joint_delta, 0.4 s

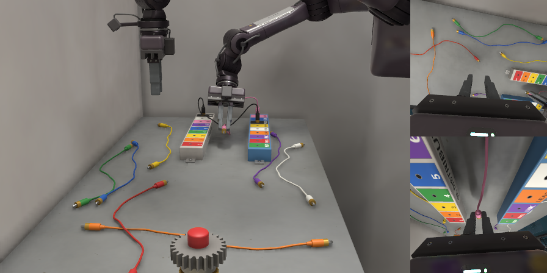R joints 86 22 -112 66 -47 37 -152, 553 -29 67, -18 56 -81, -91 -40 -8, 13. L joints 122 38 -130 77 -77 28 148, 568 315 240, 0 0 -100, 42 -91 0, 27. Torso joints 792. Base. Camera -12 1230 437, 43 -86 -28, -90 -44 -1

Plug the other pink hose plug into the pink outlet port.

R610522451622463315487487 L500499500499500500500500 B500500500
